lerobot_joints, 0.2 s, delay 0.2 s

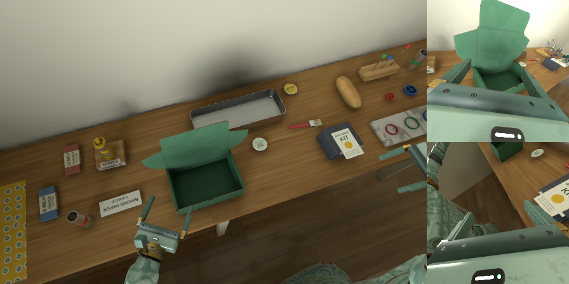R joints 61 55 2 125 -98 109 -36, 439 -214 179, 18 83 -53, 92 -32 -20, 110. L joints 94 83 -62 80 -44 58 -79, 633 466 194, 75 -64 -16, -65 -76 0, 110. Torso joints 150. Base. Camera 434 422 962, 39 -18 -90, -42 -91 0
{"right_j1.pos": 61.3, "right_j2.pos": 54.6, "right_j3.pos": 2.2, "right_j4.pos": 125.1, "right_j5.pos": -97.7, "right_j6.pos": 109.3, "right_j7.pos": -36.4, "right_grip.pos": 100, "left_j1.pos": 94.0, "left_j2.pos": 83.2, "left_j3.pos": -61.6, "left_j4.pos": 79.8, "left_j5.pos": -43.9, "left_j6.pos": 58.0, "left_j7.pos": -79.4, "left_grip.pos": 100, "t1.pos": 149.6, "forward.pos": 0.0, "left.pos": 0.0, "turn_left.pos": 0.0}

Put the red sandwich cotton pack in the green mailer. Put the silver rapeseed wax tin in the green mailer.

{"right_j1.pos": 66.8, "right_j2.pos": 61.2, "right_j3.pos": 3.1, "right_j4.pos": 133.5, "right_j5.pos": -110.7, "right_j6.pos": 108.2, "right_j7.pos": -13.9, "right_grip.pos": 100, "left_j1.pos": 94.1, "left_j2.pos": 83.3, "left_j3.pos": -61.6, "left_j4.pos": 79.9, "left_j5.pos": -44.0, "left_j6.pos": 58.0, "left_j7.pos": -79.2, "left_grip.pos": 100, "t1.pos": 149.2, "forward.pos": 0.0, "left.pos": 0.0, "turn_left.pos": 0.0}
